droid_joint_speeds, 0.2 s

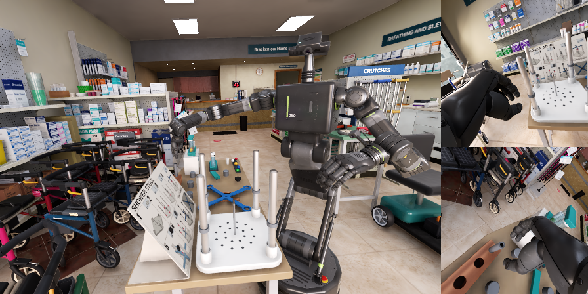R joints 59 66 -65 69 48 -99 119, 411 -628 190, 2 1 -100, -46 -89 -2, 46, tips 15 16 125, 24 77 126, 7 77 125, -10 40 66, -21 39 59. L joints 8 40 1 114 72 -54 -6, 467 224 270, 26 -50 -82, -83 32 -46, 11, tips 15 -34 125, 21 -60 125, 4 -60 125, -12 -61 122, -28 -63 110. Torso joints 362. Base. Camera 1100 361 552, -72 -64 -26, -66 75 -4

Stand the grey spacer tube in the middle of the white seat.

[-0.07, -0.22, -0.01, -0.58, -0.08, 0.23, -0.09, 0.52, 0.000, 0.000, 0.000, 0.000, 0.000, 0.000, 0.000, 0.000, 0.000, 0.000, 0.000, 0.000, 0.000, 0.000, 0.000, 0.00, 0.00, 0.00, 0.00, 0.00, 0.00, 0.00, 0.88, 0.000, 0.000, 0.000, 0.000, 0.000, 0.000, 0.000, 0.000, 0.000, 0.000, 0.000, 0.000, 0.000, 0.000, 0.000, 0.000, 0.000, 0.000, 0.00]
